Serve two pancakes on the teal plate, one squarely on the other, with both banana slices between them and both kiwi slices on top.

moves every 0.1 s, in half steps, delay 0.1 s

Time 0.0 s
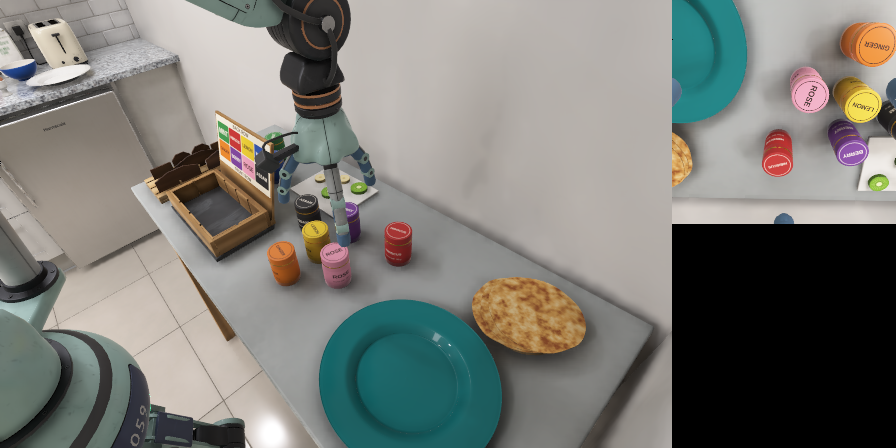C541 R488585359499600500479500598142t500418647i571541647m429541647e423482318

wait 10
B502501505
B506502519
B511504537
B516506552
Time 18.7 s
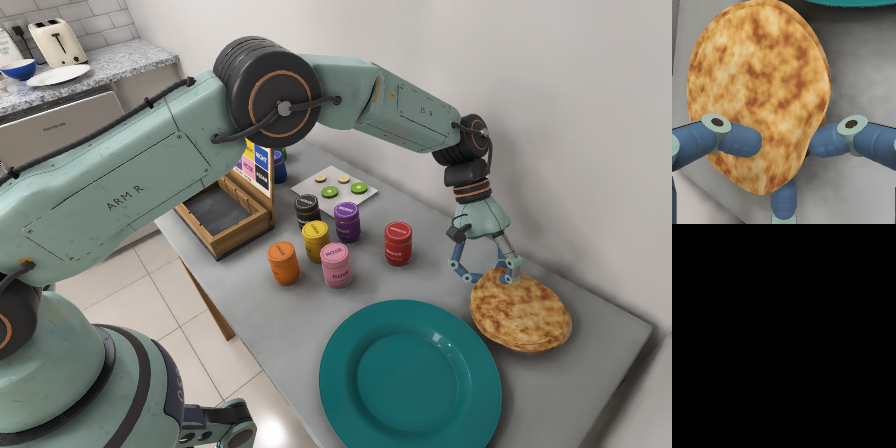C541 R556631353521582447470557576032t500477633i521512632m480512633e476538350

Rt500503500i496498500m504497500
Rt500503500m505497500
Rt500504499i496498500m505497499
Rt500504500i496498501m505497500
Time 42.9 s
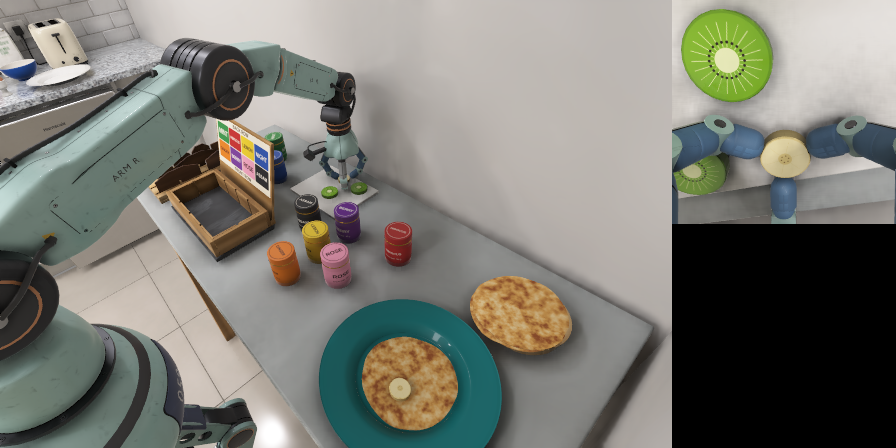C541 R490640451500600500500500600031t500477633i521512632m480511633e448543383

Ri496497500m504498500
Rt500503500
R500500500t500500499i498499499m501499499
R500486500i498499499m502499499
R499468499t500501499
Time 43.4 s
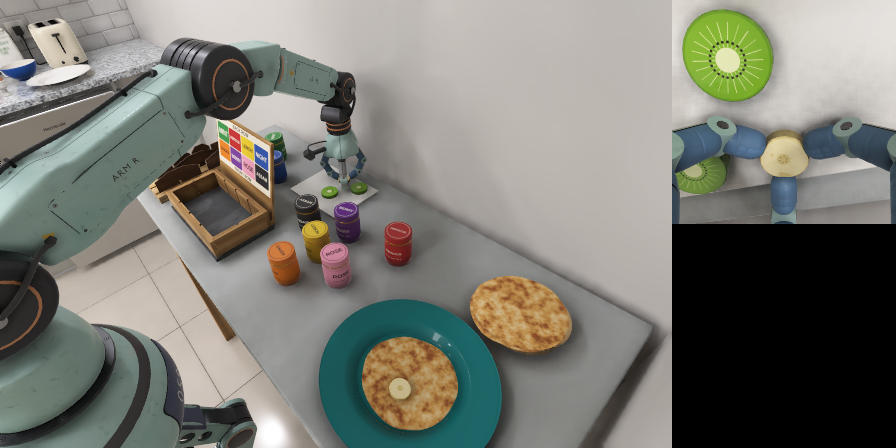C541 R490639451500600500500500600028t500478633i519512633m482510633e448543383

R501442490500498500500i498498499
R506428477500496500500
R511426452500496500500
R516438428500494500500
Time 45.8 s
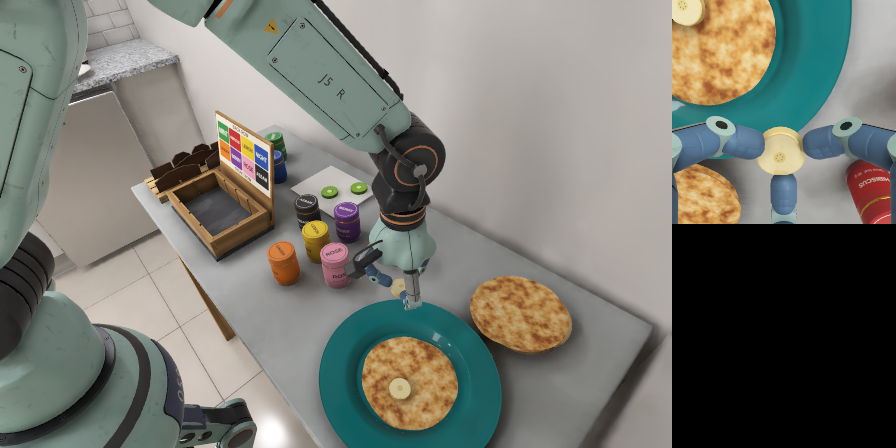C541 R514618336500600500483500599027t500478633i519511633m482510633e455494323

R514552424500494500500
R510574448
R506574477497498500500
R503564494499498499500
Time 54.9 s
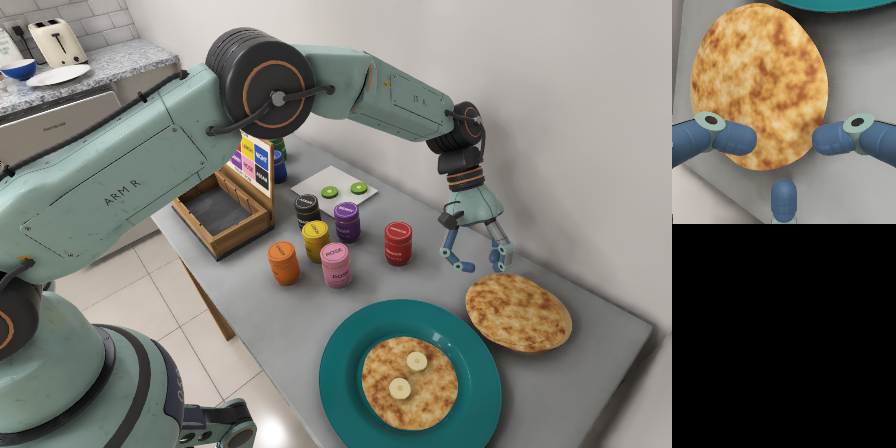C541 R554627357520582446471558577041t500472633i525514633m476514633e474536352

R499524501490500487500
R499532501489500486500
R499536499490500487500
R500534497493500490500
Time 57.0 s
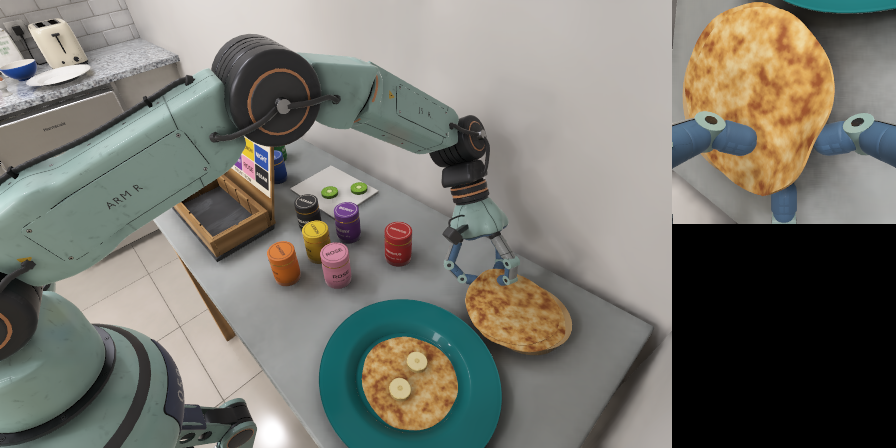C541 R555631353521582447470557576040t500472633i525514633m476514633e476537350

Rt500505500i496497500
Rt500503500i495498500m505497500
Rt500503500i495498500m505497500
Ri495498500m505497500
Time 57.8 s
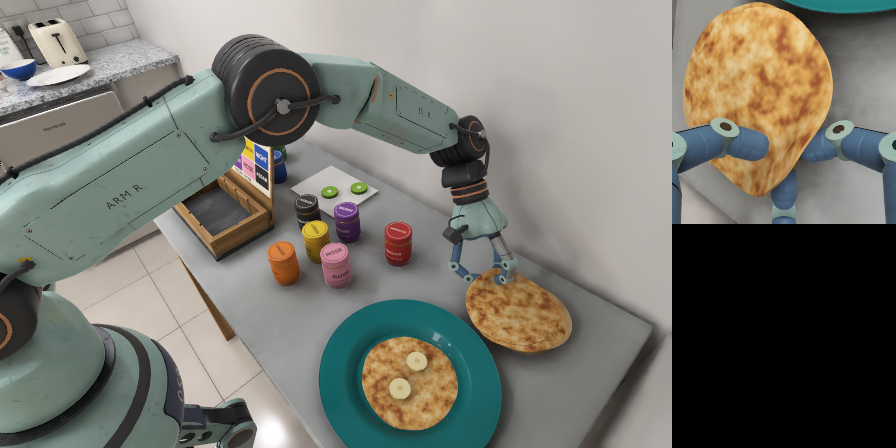C541 R555632353521582446470557576018t500481633i514509633m487508633e476537350

Rt500504500i495497500m505497500
Rt500505500i495497500m505497500
Rt500505500i495497500m505497500
Rt500505500i495497500m505497500
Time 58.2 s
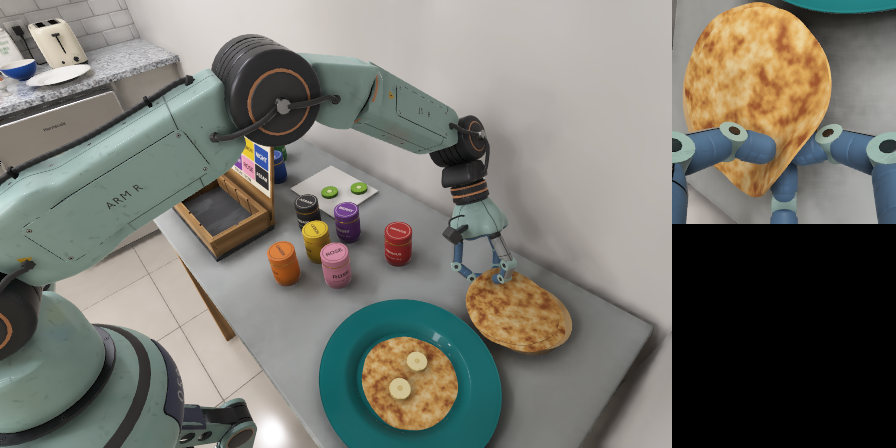C541 R555631353521582446470557576007t500486633i509505633m492504633e476537350

Rt500505500i495497499m505497499
Rt500506499i494497499m506496498
Rt500501499i494496499m502498498
Rt500504497i496497497m505497496
Rt500506496i494496495m508495494
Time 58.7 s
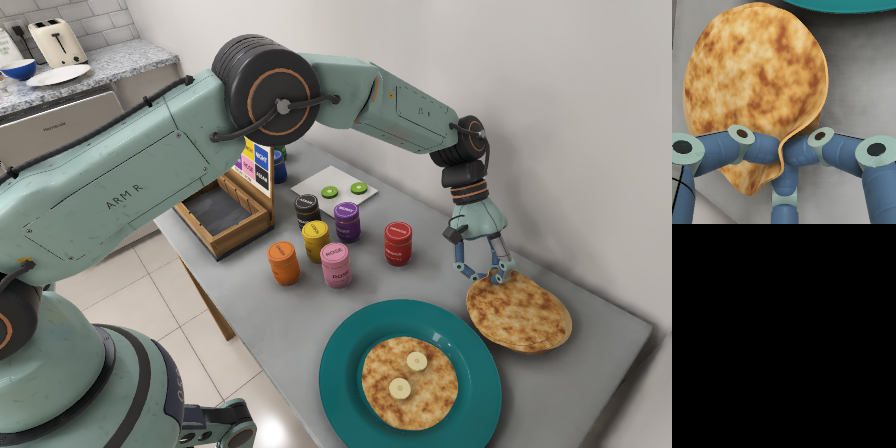C541 R555631353521582446470557576000t500488635i505503635m494504636e476537350

Ri494497494
R501498499
R503484497
R503468494
R503452492
R504440487500502500500
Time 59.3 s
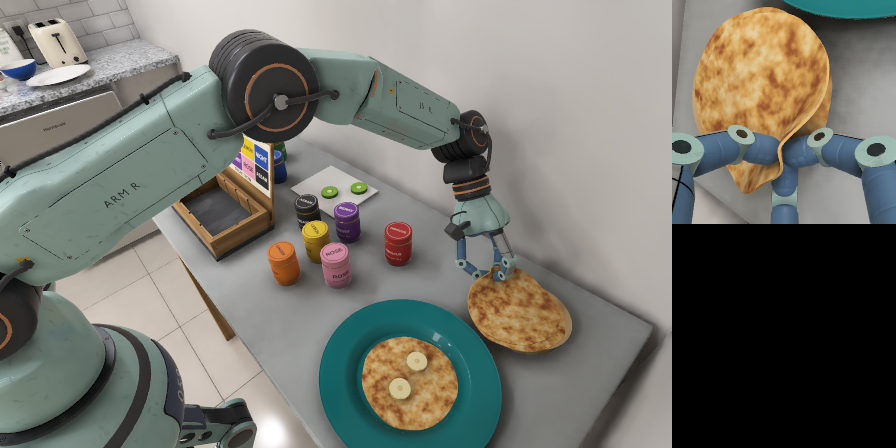C541 R555628352521582447470557576000t500489634i505504634m494504635e475535349

R506430480
R509424475
R511420469
R509420463
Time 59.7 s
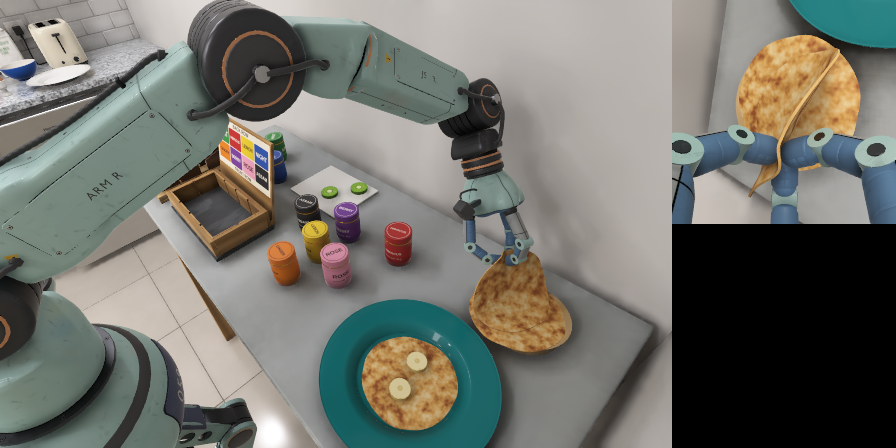C541 R557614348521582447471557577000t500489634i505504634m494504635e473527346

R496432456500494500500
R482444445500488500500
R460466435501478501500
R441488424503470503500
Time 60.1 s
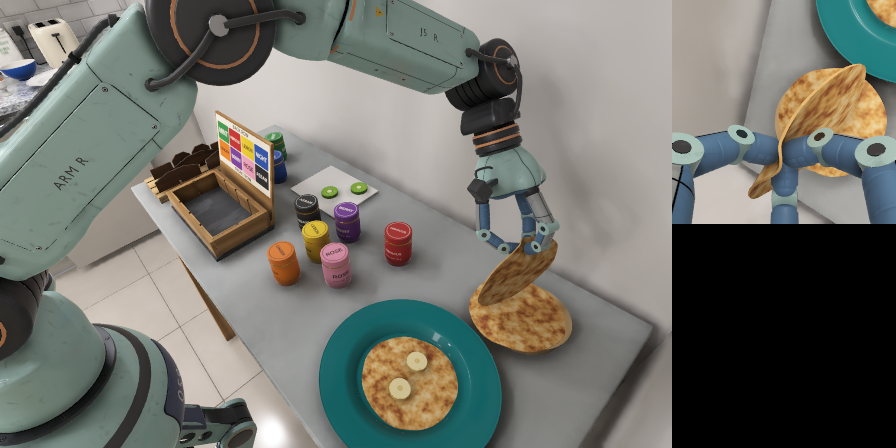C541 R555598337524582448466557575000t500489634i505504634m494504635e465508337

R429504418501466501500
R428510419499466501500
R425512422499466501500
R431512428499468501500
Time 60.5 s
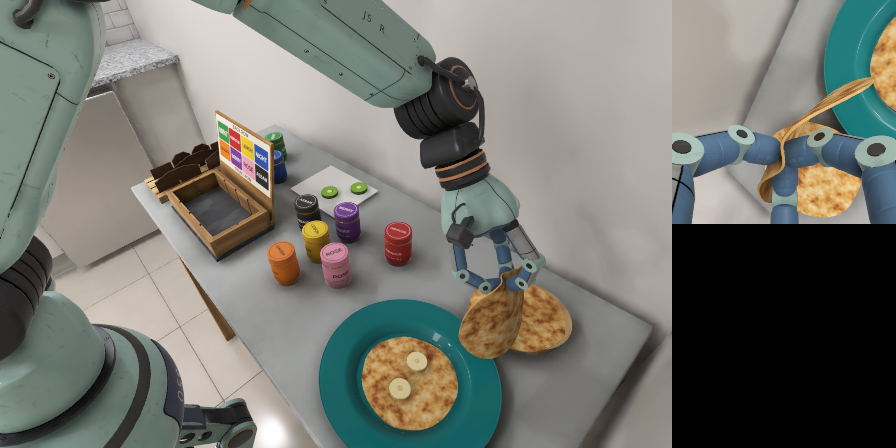C541 R541598319536583457448556564000t500489634i505504634m494504635e451492326

R441512438500474500500
R453510450499480499500
R468506465497486500500
R479504479499492501500
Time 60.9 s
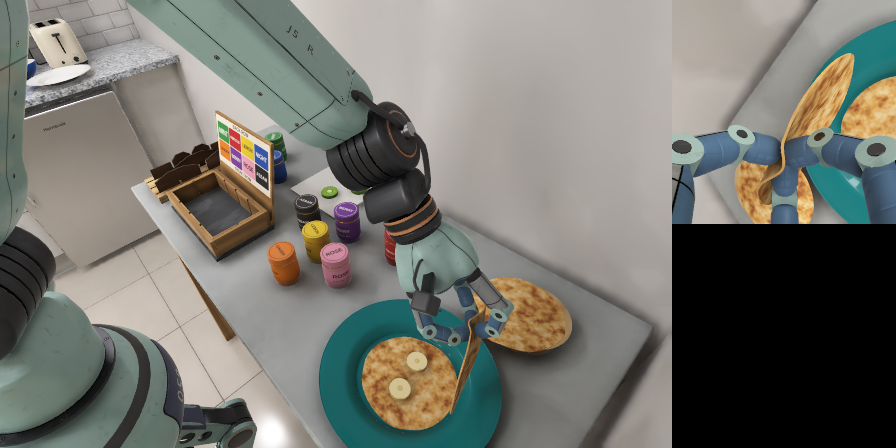C541 R530600308544582463438557554000t500489634i505504634m494504635e444486321

R490502490499496501500
R497500497
hold
hold
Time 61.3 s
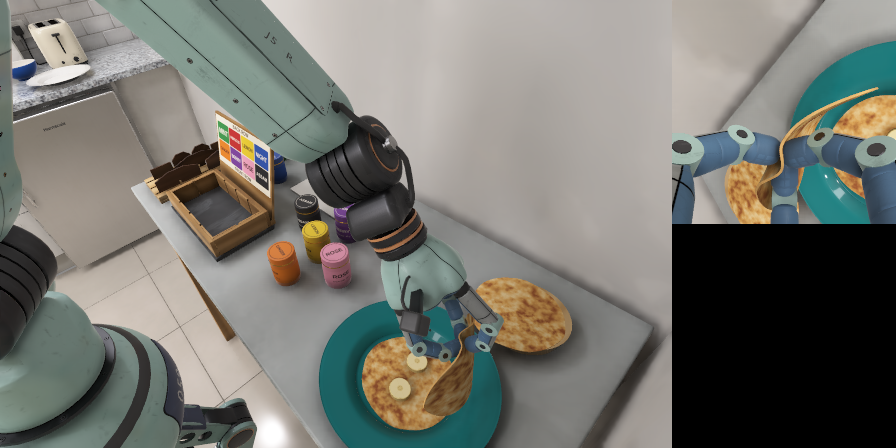C541 R527601305545582464435557550000t500489634i505504634m494504635e442484319

hold
hold
hold
hold
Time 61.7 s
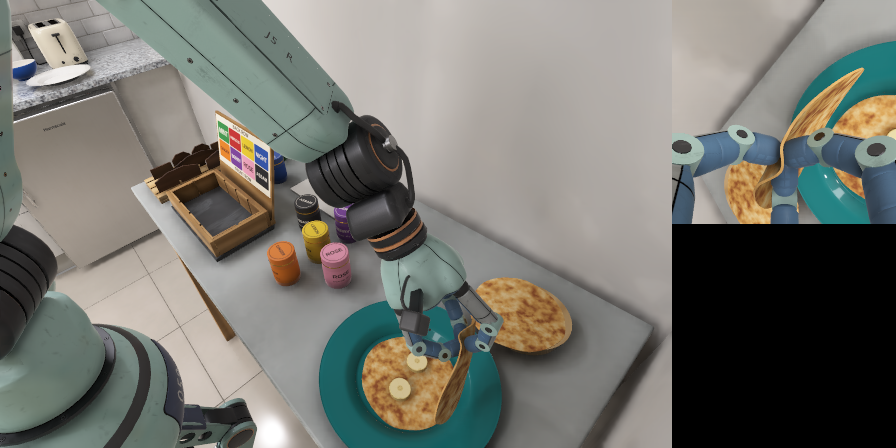C541 R527601305545582464435557550000t500489634i505504634m494504635e442484320

hold
hold
hold
hold
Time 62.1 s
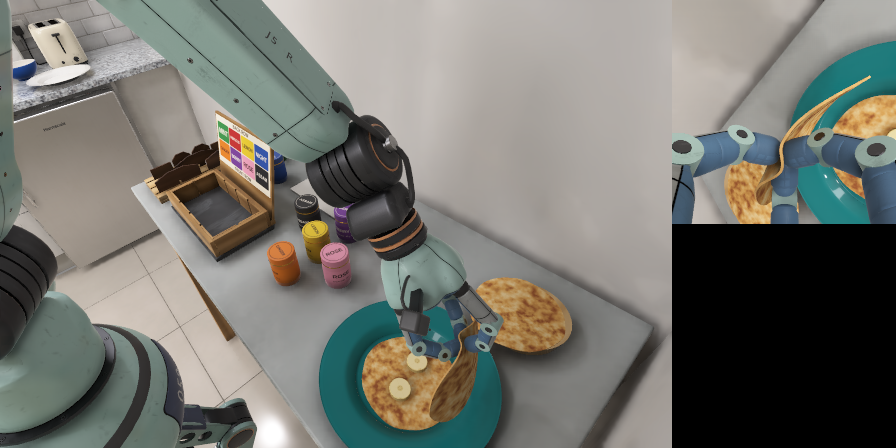C541 R527601305545582464435557550000t500489634i505504634m494504635e442484319

hold
R499516501
R496532504
R486542511
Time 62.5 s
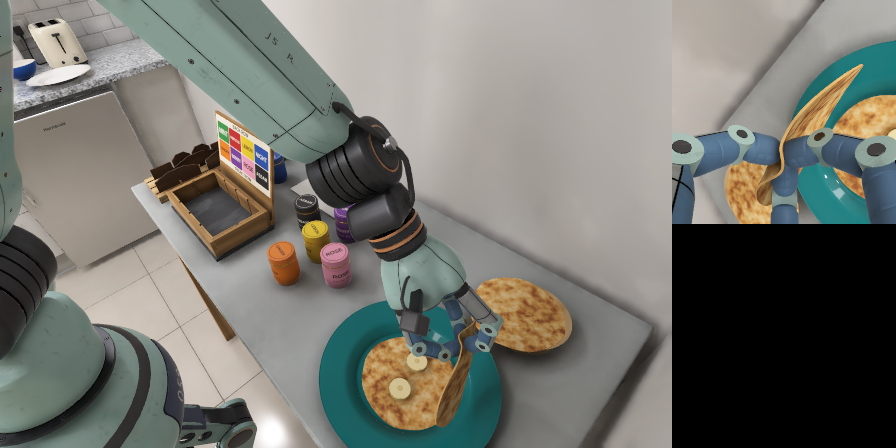C541 R527602305545582464436557550000t500489634i505504634m494504635e443485320

R475542520
R463540528
R459538532
R460540531
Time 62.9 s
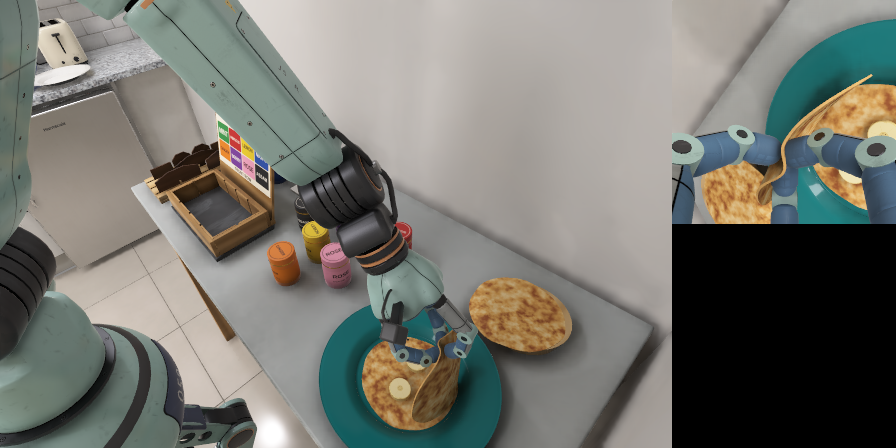C541 R521612310545582464436558550000t500489634i505504634m494504635e447488324

R463544528
R466546528501500501500
R466546528
R465548527
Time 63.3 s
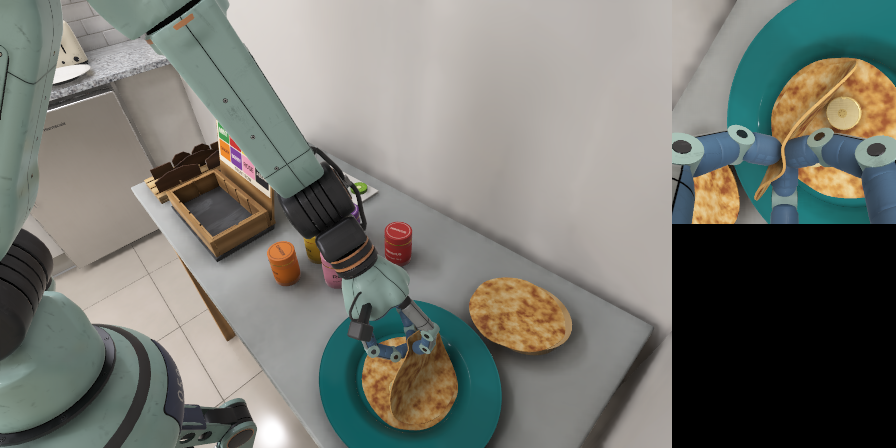C541 R514620315545582464436558550000t500489634i505504634m494504635e449491327

R466546525
R470540524
R475534520
R480526514
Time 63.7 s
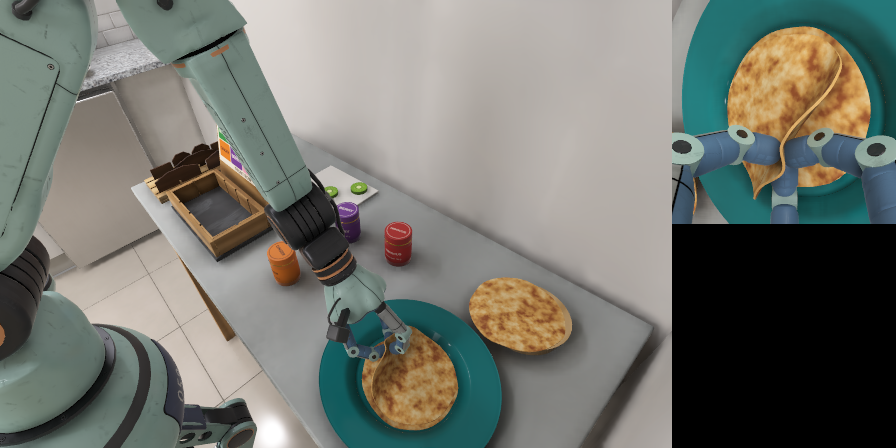C541 R506631322545582464435557550000t500489634i505504634m494504635e455497335

R487518510
R493512504
hold
hold
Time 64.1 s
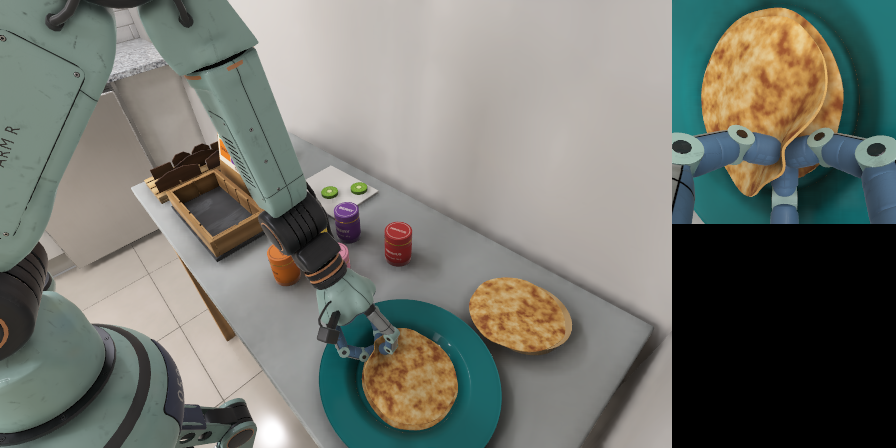C541 R504634323545582464435557550000t500489634i505504634m494504635e456499337

hold
R496500496
R492500492
R492500489
R494500492
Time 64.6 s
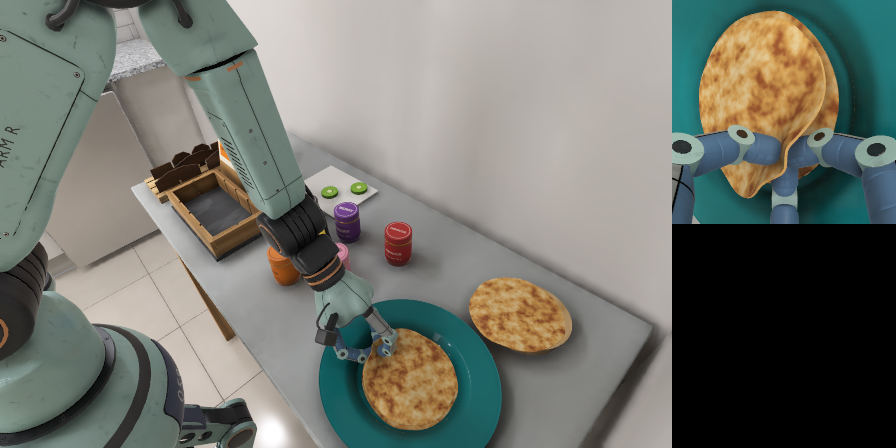C541 R503634322545582464435557550000t500489634i505504634m494504635e456499336

R497500494
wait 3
Rt500503497i497498496m505497495
Rt500493499i507504499m494503498
Rt500483500i518510499m482510498
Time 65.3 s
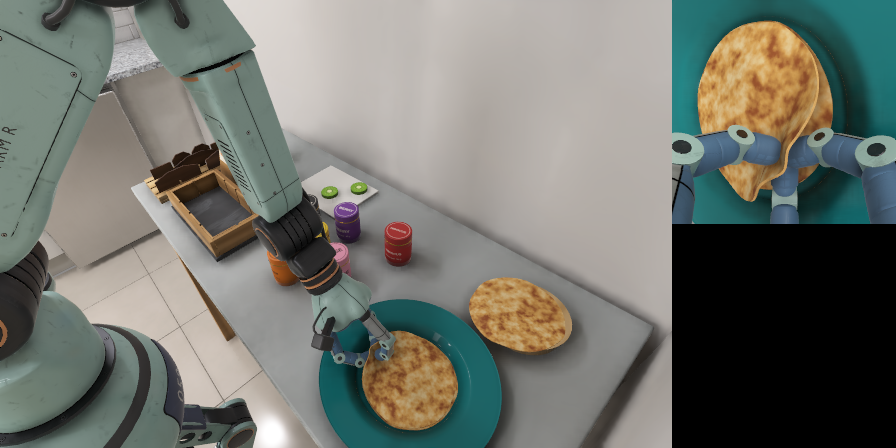C541 R502634321545582464435557550000t500489634i506504634m495504635e456498336

Rt500480499i520511499m480511498
Ri517509500m483510500
Rt500493499
hold
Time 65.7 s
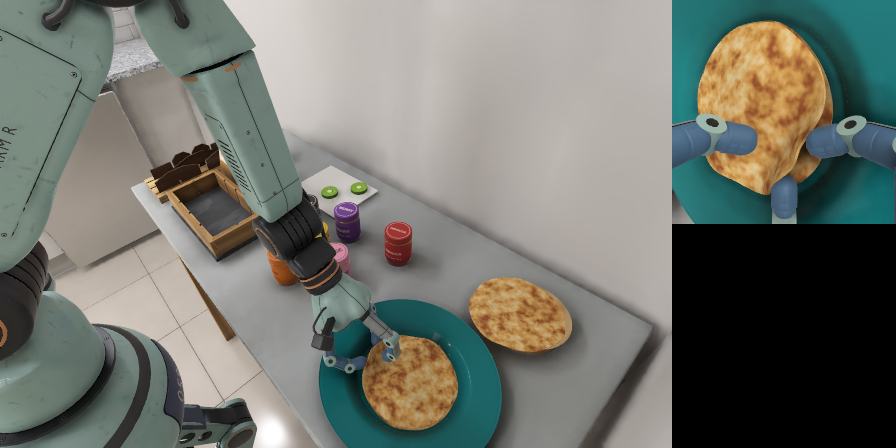C541 R502634321545582464435557550043t500469633i525514633m476514633e456498336

Rm498501500
R499500501
hold
hold
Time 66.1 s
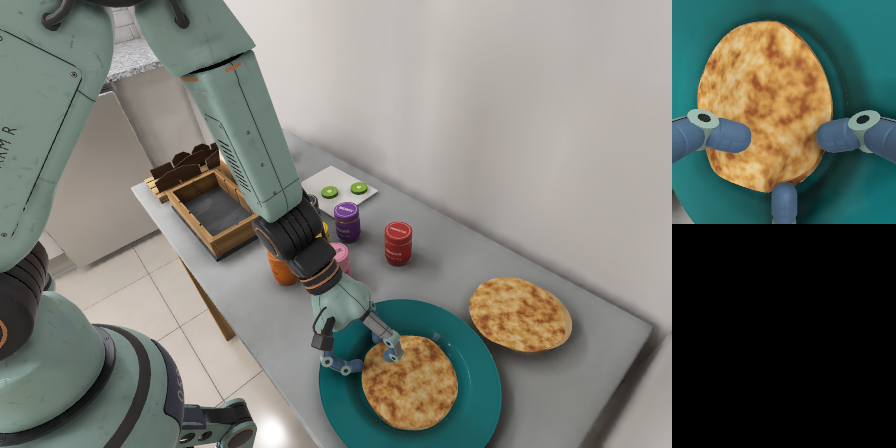C541 R502634321545582464435557550048t500468633i528516633m473516633e456498336

hold
R494494503
R486488511
R483478520
R487464524501500501500
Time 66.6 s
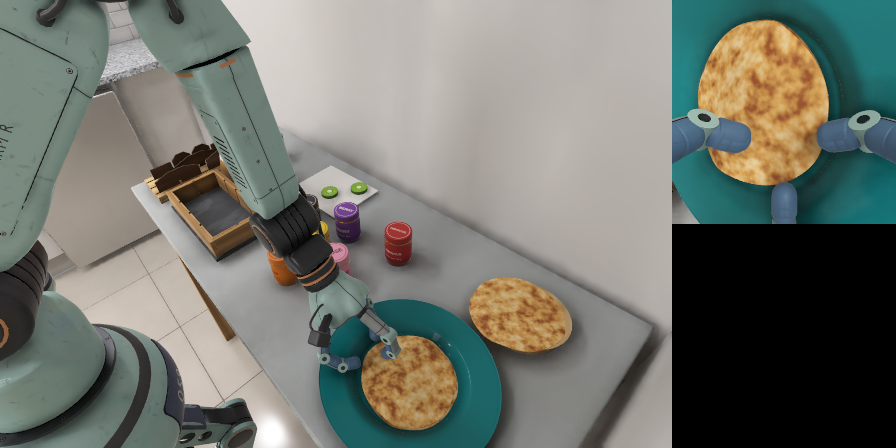C541 R500633322545582464435557551048t500468633i528516633m473516633e454497336

R494454537504500504500
R499452564507500507500
R500454591508500511500
R497462602510500513500
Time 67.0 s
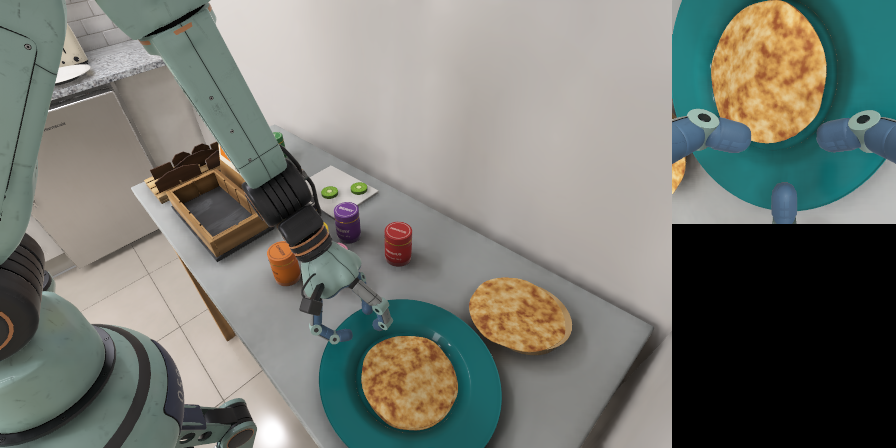C541 R498624331543584467434554552048t500468633i528516633m473516633e445490336

R496470609511500514500
R493476606511500514500
R490480606511498514500
R487486609511498514500
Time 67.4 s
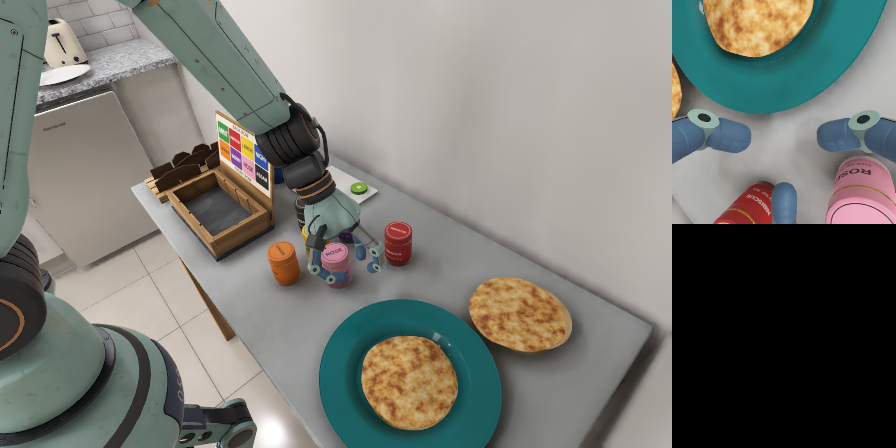C541 R497616358533591474428542556048t500468633i528516633m473516633e439489341

R486494610510500513500
R484498609510500513500
R484502609510498513500
R484502609511498514500
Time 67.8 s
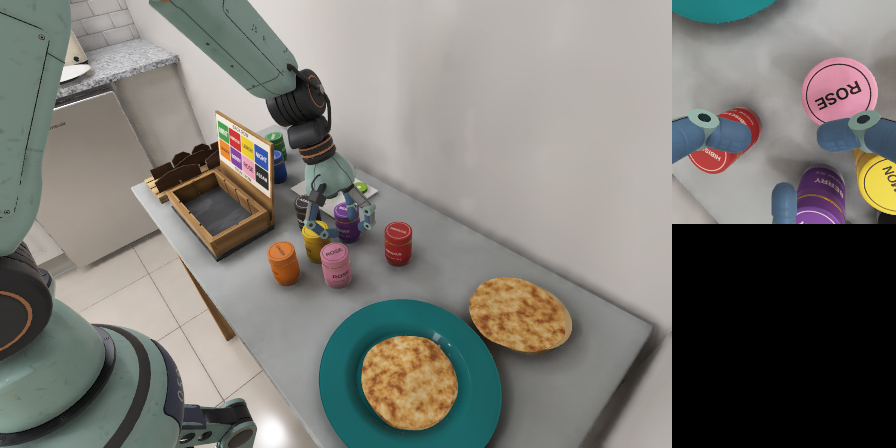C541 R493615379525595480425532558048t500468633i528516633m473516633e439492347

R484504609511500514500
R483504610510500513500
R483508610510498513500
R483514607513498513500
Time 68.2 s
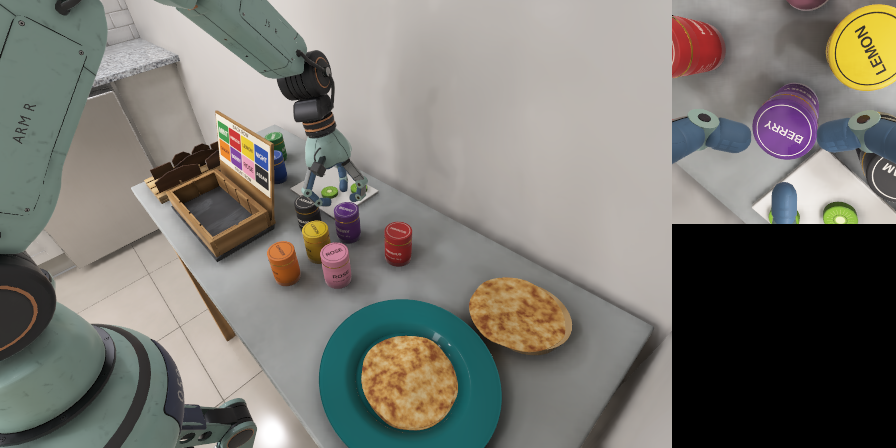C541 R489616403515598487422520559048t500468633i528516633m473516633e441499357

R480526602513500513500
R477540596511500511500
R476554586511498511500
R477566571510498510500
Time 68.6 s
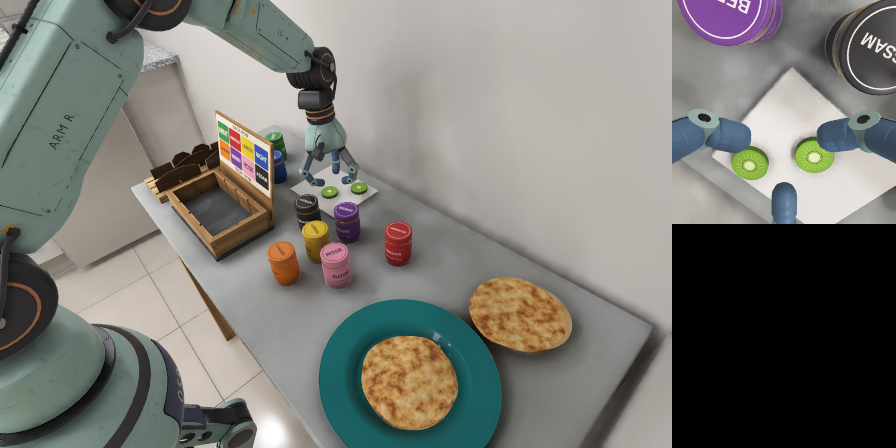C541 R484621426506600495420508560048t500468633i528516633m473516633e443511368

R483566548507498507500
R490552524504500504500
R497532508
R500514500503500500500
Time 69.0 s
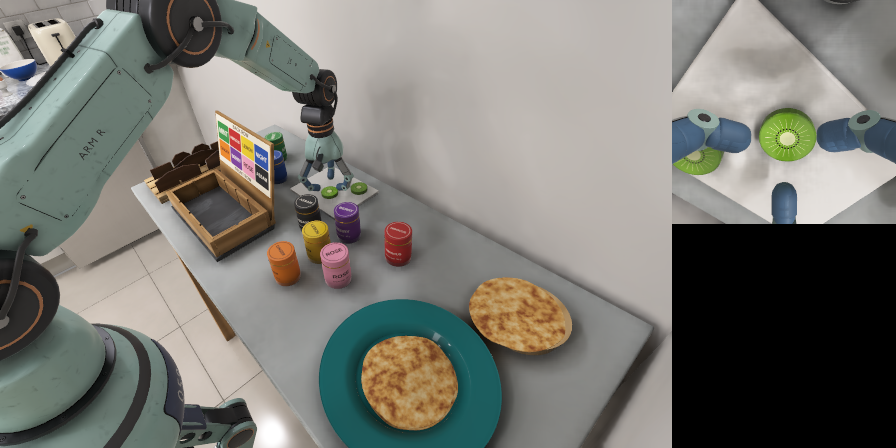C541 R480634438500600499419501559048t500468633i528516633m473516633e444522376

hold
hold
R500500500
R499502501
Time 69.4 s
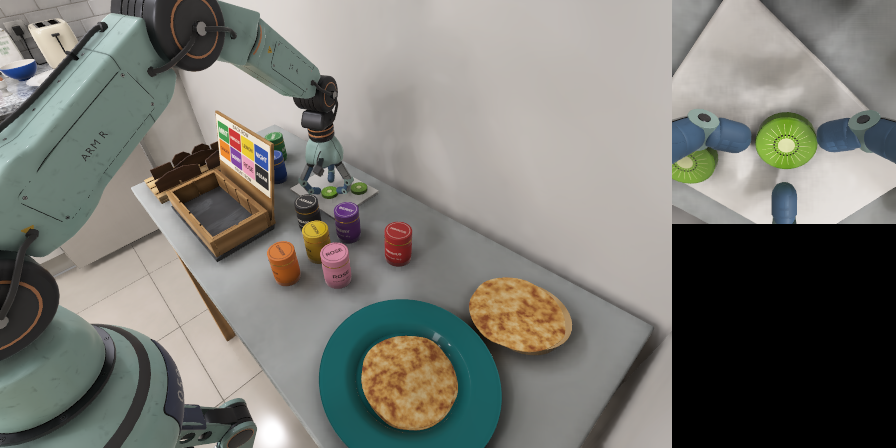C541 R480636438500600500419500559048t500468633i528516633m473516633e445523376

R499506501
R499510501
R499510501
R500510500
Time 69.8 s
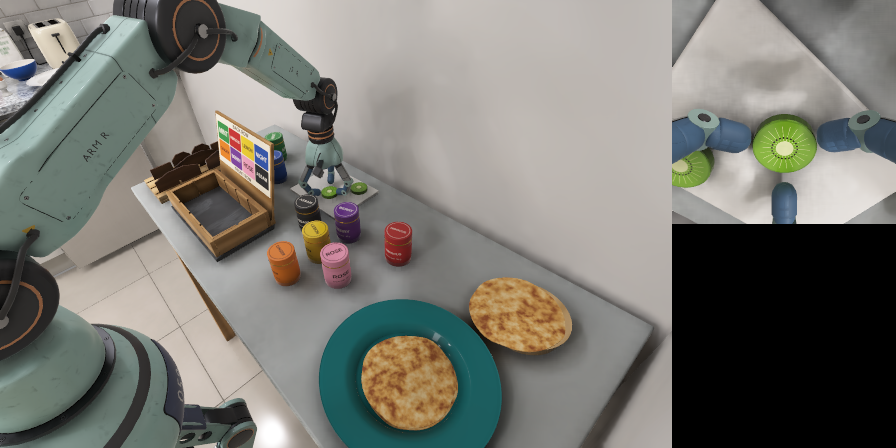C541 R480637438500600500419500559048t500468633i528516633m473516633e445524377

R500512500
R500512500
R500512500
R500510500
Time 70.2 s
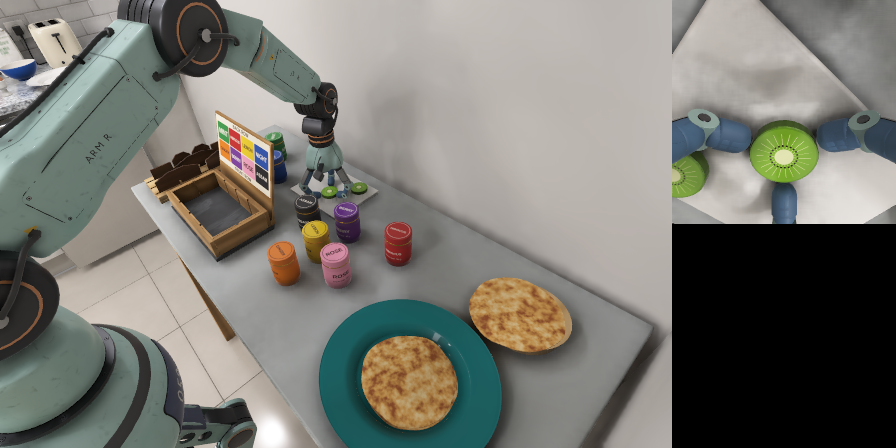C541 R480640438500600500419500559048t500468633i528516633m473516633e445525377

R500498500
Ri500501500
R500500500i500501500
hold
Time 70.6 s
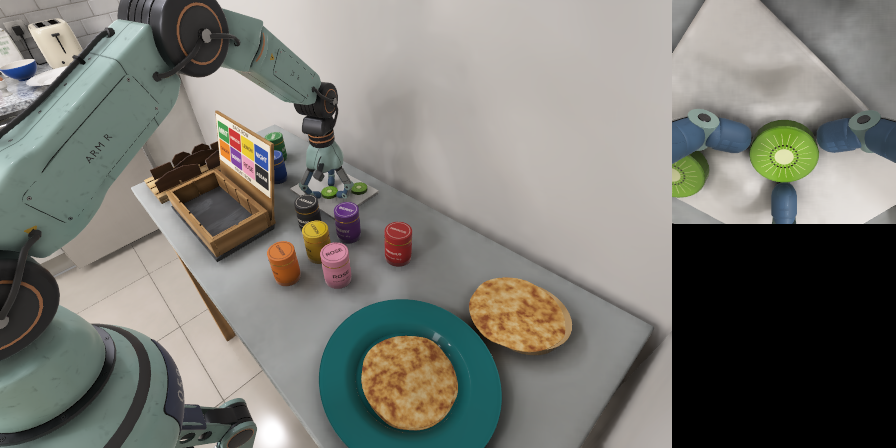C541 R480640438500600500419500559048t500468633i528516633m472516633e445525377

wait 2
Rt500504500i496497500m504497500
hold
R500502500i496497500m505497500
Ri498499500m501499500
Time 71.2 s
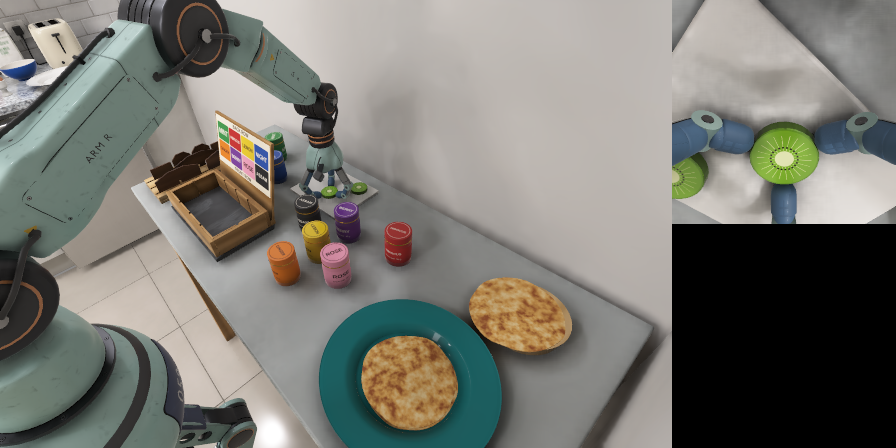C541 R480640438500600500419500559042t500471633i525515633m475514633e445525377

Rt500503499m501500499
hold
hold
hold
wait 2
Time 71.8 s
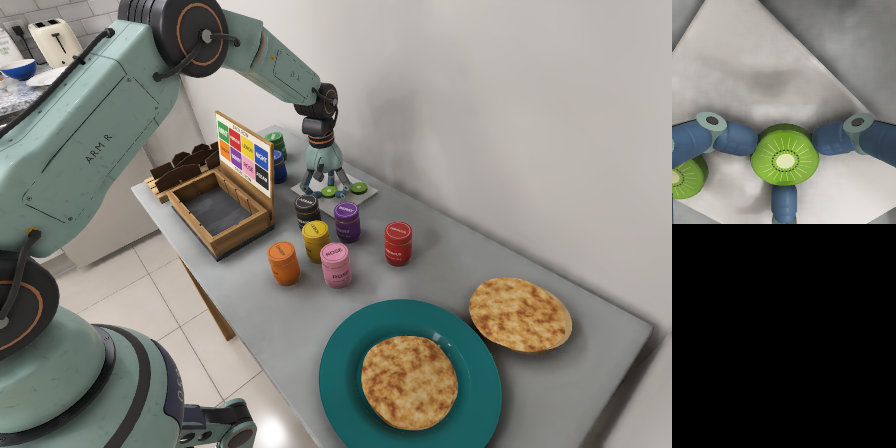C541 R480640438500600500419500559040t500473633i525514633m476514632e445525377

R500498500
R500482500
R500462497i499499499
R504438487
R507424470
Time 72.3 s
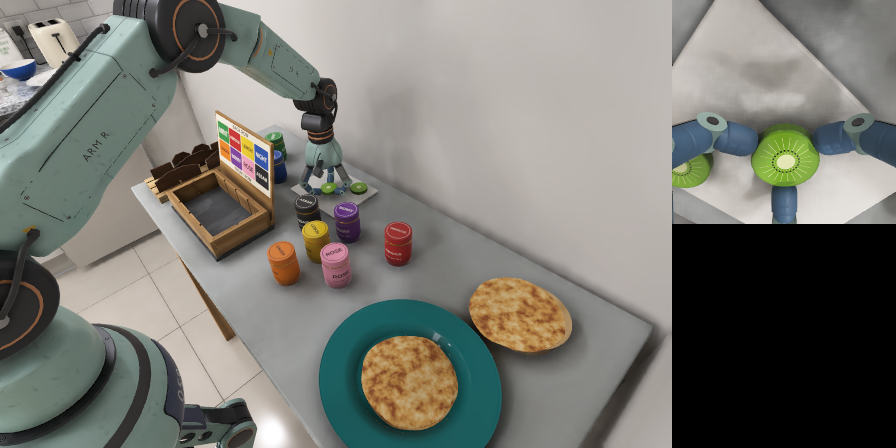C541 R480636438500600500419500559040t500473633i525515633m476514632e445523376

R513426442
R520440418
R524460402
R524476394
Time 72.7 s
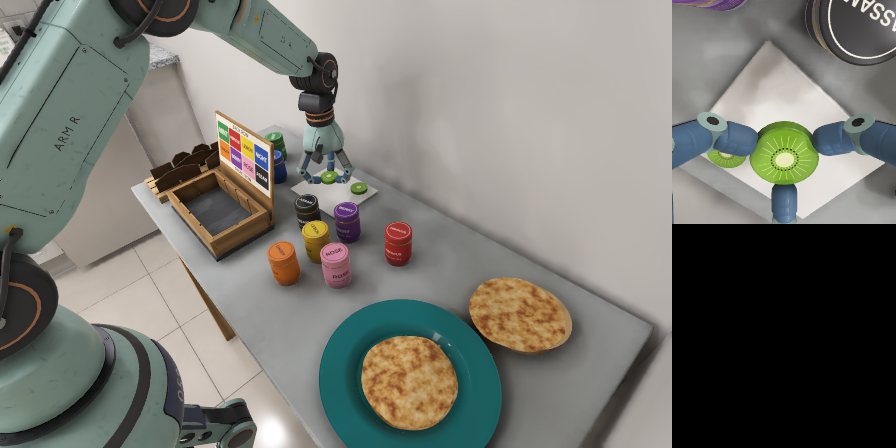C541 R483620423500600501419500559040t500473633i525515633m476514632e443506362

R526488393
R526494393
R524498391
R524500391
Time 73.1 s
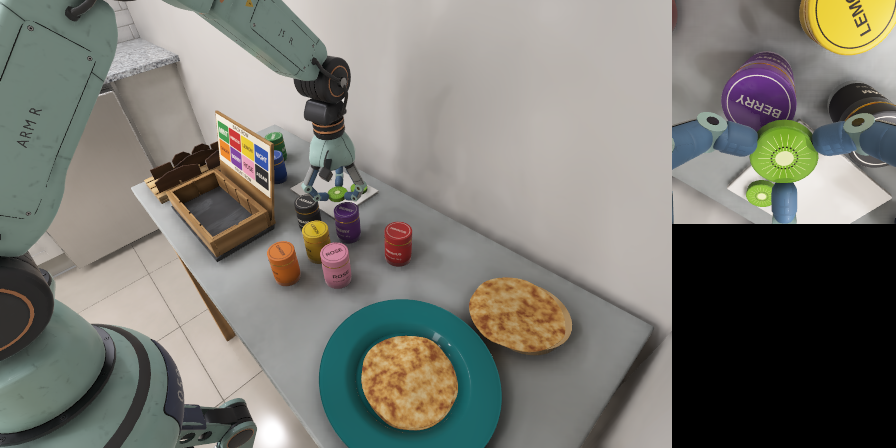C541 R489617400500600501419500559040t500473633i525515633m476514632e444497350

R526500393497500500500
R526500390
R524500391
R524500394
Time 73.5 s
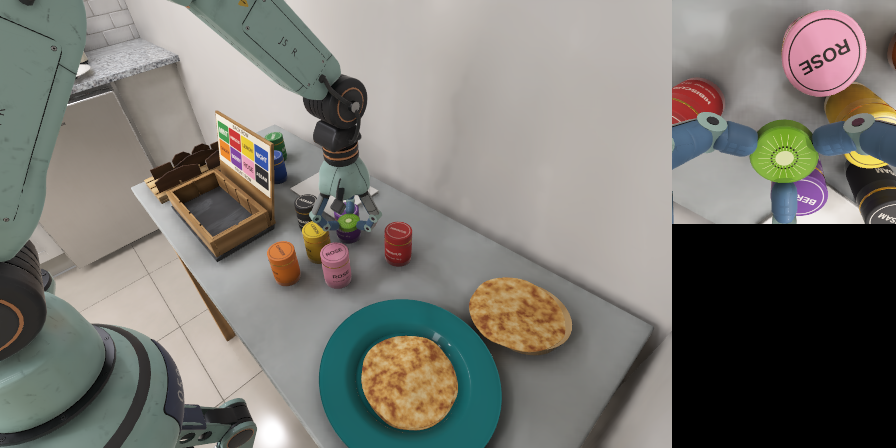C541 R494617376500600501419500559040t500473633i525515633m476514632e445492339

R524500391
R526500393
R526500393
R526500393
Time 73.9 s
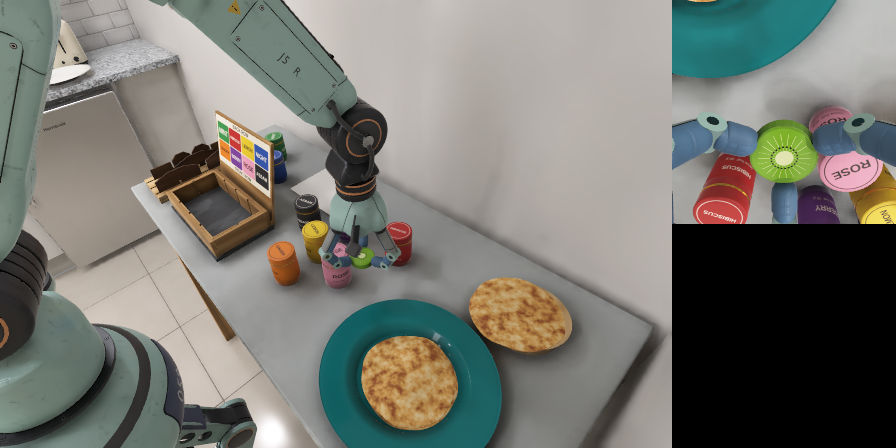C541 R499617355500600501419500559040t500473633i525515633m476514632e446490331

R526502390
R524504391
R523510393
R523520398
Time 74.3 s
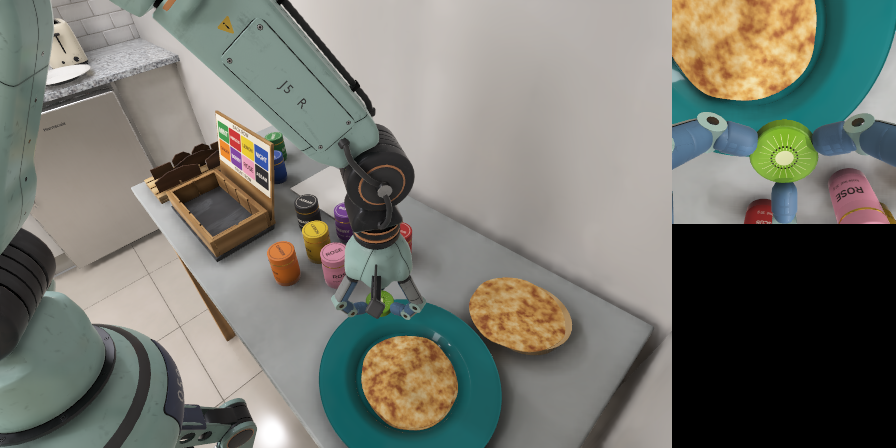C541 R505618331500600501419500559040t500473633i525515633m476514632e449489322

R521540411
R517558432497500500500
R509568460
R503564489
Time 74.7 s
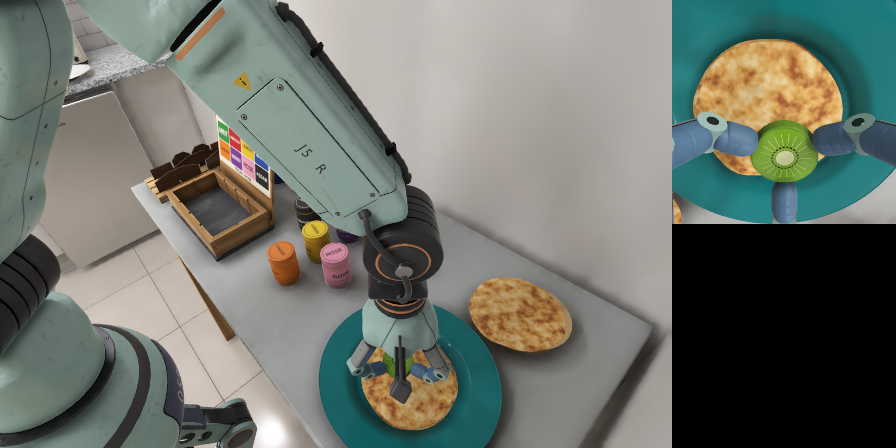C541 R509626312500600501419500559040t500473633i525515633m476514632e457494314

R500546500
R499528501
R499512501
hold
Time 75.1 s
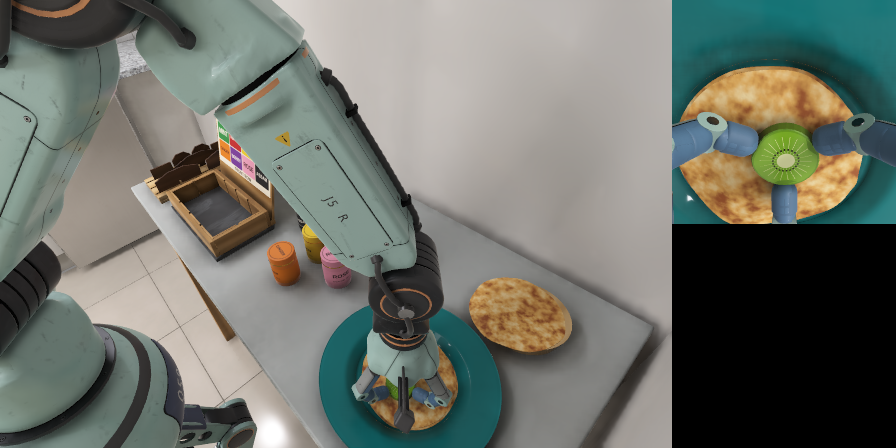C541 R509637311500600500419500559040t500473633i525515633m476514632e464500314

hold
hold
Rt500499500i500500499m500499500
Rt500497500i502501500m498501500
Rt500495500i503501500m497502500
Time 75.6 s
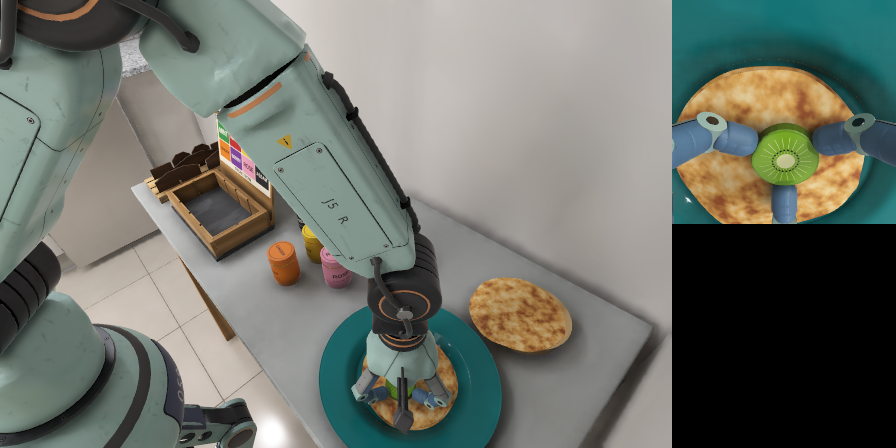C541 R509637311500600500419500559042t500472633i525515632m475514632e464500314

Rm497502500
hold
R500496503
R500482511
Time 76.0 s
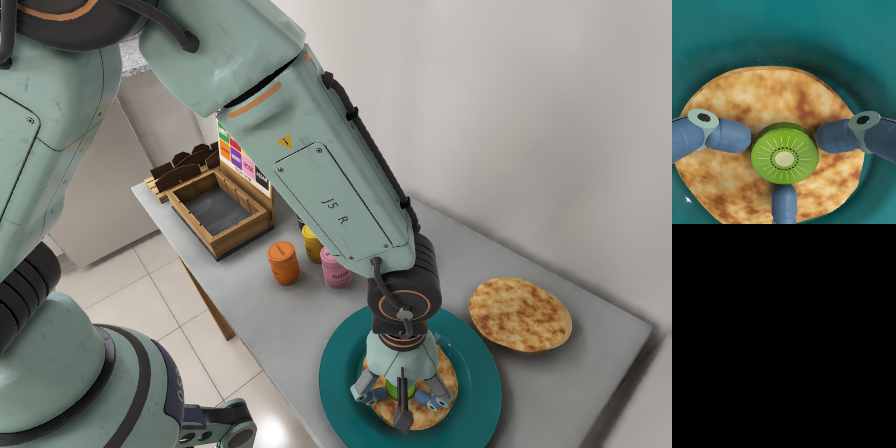C541 R509637311500600500419500559048t500468633i527516632m473516633e464500314

R499466527
R497460557500502500500
R494462585
R493470600500502500500
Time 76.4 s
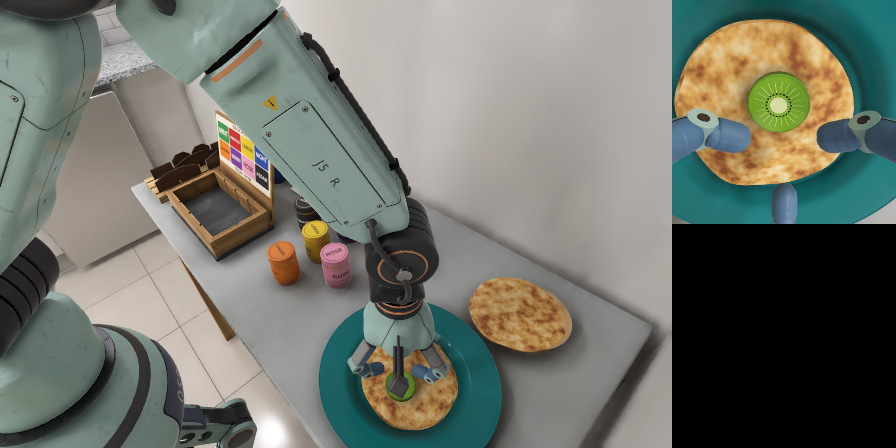C541 R509630320500600500420501560048t500468633i528516632m472516633e460497317

R493472609
R493474609501502501500
R493476606501504501500
R493476609
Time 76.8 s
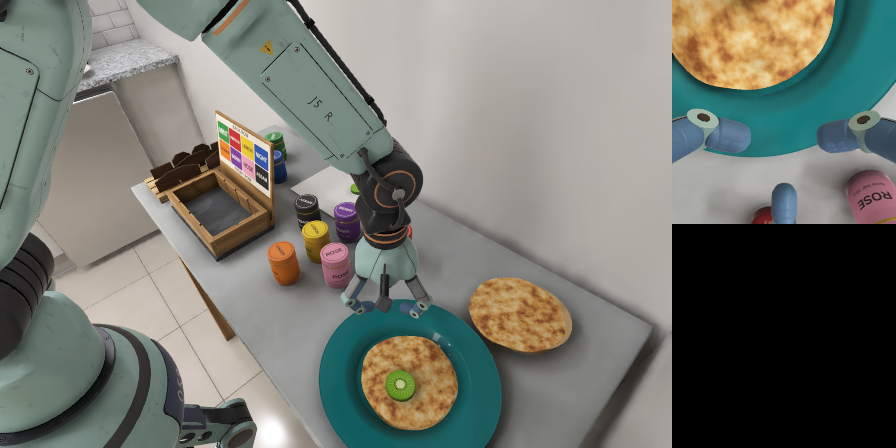C541 R507624343500600499421500561048t500468633i528516632m472516633e455494327

R491476607503502500500
R491478607503502500500
R493482609503504500500
R491486610
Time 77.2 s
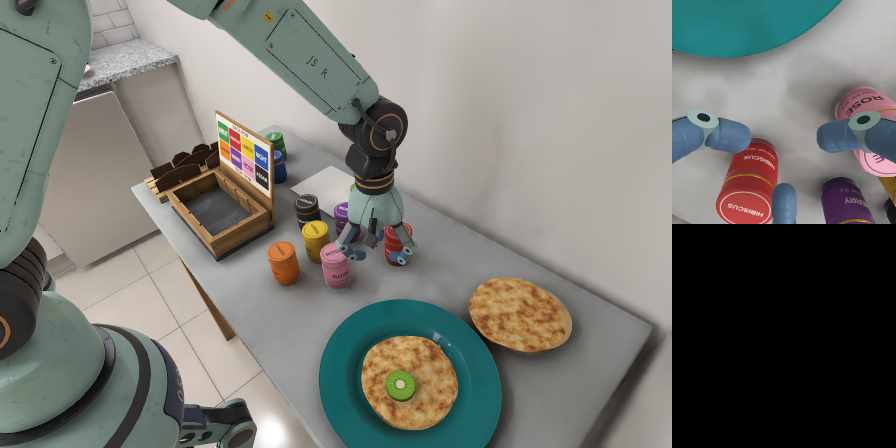C541 R505619366500600500422500563048t500468633i528516632m472516633e451495336

R491490610500502500500
R490492612500502500500
R490496609
R491502610503502500500
